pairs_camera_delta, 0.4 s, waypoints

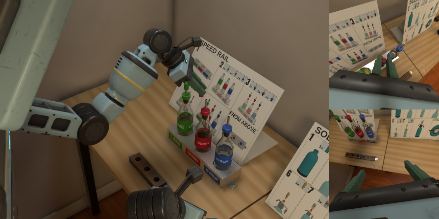R 55 219 863, 36 24 90, 83 35 -43, 110. L 114 -63 1221, 65 64 41, -14 64 -76, 14. Base. Camera 1794, 0 -77 -64

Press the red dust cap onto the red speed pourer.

R: position x=+0 y=+0 z=+0 | L: position x=+17 y=+10 z=+2 grip=-13 | base forward=+0 left=+0 turn_left=+0.0
